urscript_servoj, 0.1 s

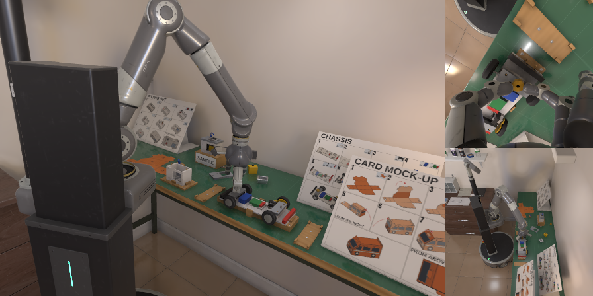R joints 44 19 -16 125 -3 44 -87, 287 -358 65, 0 1 -100, 98 18 0, 18, tips 0 -23 158, 30 118 162, 0 18 160, -30 114 166. Torso joints 691. Base. Camera -641 -450 539, 93 15 -33, 19 -98 7
servoj([0.7607, 0.3266, -0.2747, 2.1782, -0.0516, 0.7686, -1.5178])
rq_move(225)
set_thumb([0.000, -0.023, 0.158])
set_index([0.030, 0.118, 0.162])
set_middle([0.000, 0.018, 0.160])
set_ring([-0.030, 0.114, 0.166])
set_torso([0.691])
set_base([0.000, 0.000, 0.0000])

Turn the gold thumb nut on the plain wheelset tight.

servoj([0.6939, 0.3355, -0.3530, 2.1766, -0.0052, 0.7723, -1.1970])
rq_move(250)
set_thumb([0.000, -0.006, 0.149])
set_index([0.030, 0.110, 0.168])
set_middle([0.000, -0.007, 0.145])
set_ring([-0.030, 0.110, 0.169])
